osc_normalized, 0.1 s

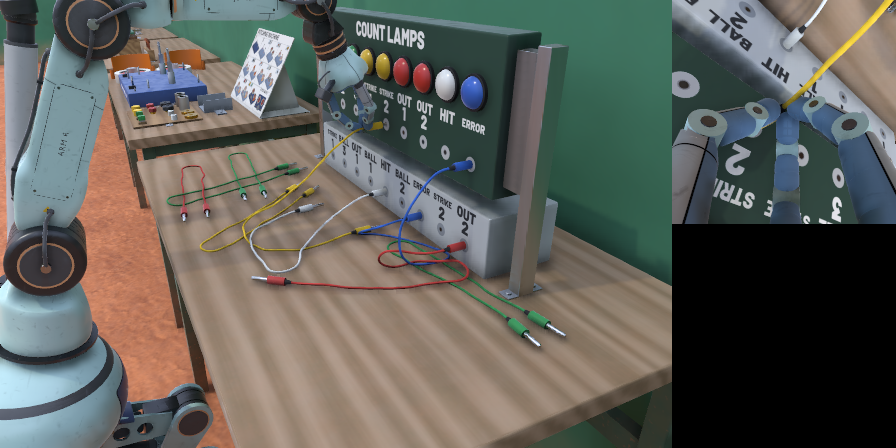R 576 9 192, 40 3 -92, -20 98 -5, 3, tips 0 -12 147, 10 6 149, -2 4 146. Base. Camera 114 -923 473, 35 83 -43, 91 -41 -3

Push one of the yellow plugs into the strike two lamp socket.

[0.026, 0.004, 0.000, 0.000, 0.000, 0.000, 1.00, 0.000, 0.000, 0.000, 0.000, 0.000, 0.000, 0.000, 0.000, 0.000, 0.000, 0.000, 0.000]
